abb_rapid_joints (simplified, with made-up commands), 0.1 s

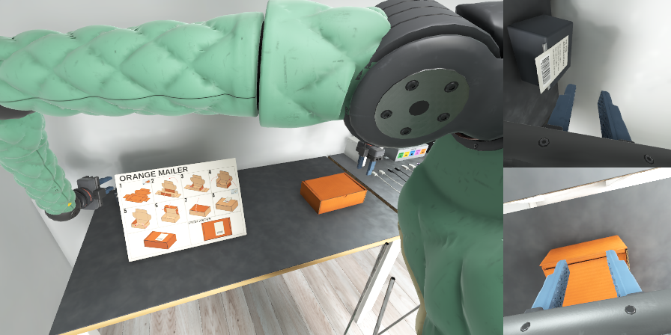R joints 74 27 -100 92 73 -73 -47, 758 -16 142, 1 0 -100, -89 -45 -1, 48. L joints 16 92 -84 69 -104 -55 117, 460 1026 169, 97 3 -25, 25 1 97, 30. Torso joints 865. Base. Camera -222 378 700, 85 11 -51, 13 -99 1
T_ROB_R: MoveAbsJ [73.8,26.7,-100.5,92.4,73.4,-72.7,-47.4], v10, fine, tool0;
T_ROB_R: g_MoveTo 48.5;
T_ROB_L: MoveAbsJ [16.4,91.9,-83.6,68.8,-104.2,-55.3,117.3], v10, fine, tool0;
T_ROB_L: g_MoveTo 30.2;
Set_torso [864.8];
Set_base [0.0,0.0,0.0];

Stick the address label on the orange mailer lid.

T_ROB_L: MoveAbsJ [14.5,87.6,-84.3,65.5,-102.5,-57.6,115.3], v400, fine, tool0;
